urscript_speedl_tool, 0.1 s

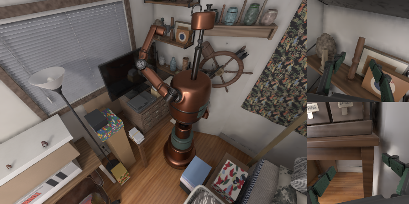R 440 1549 1372, -79 15 59, 57 -19 80, 138. L 142 416 1545, 36 11 93, 93 0 -36, 80. Camera 2256, -4 70 71, 100 6 0

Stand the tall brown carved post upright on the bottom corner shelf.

speedl(in_tool([0.000, 0.000, 0.000, 0.00, 0.00, 0.00]), a=5) # right
rq_move(0) # right
speedl(in_tool([0.008, 0.004, 0.046, 0.00, 0.00, 0.00]), a=5) # left
rq_move(108) # left
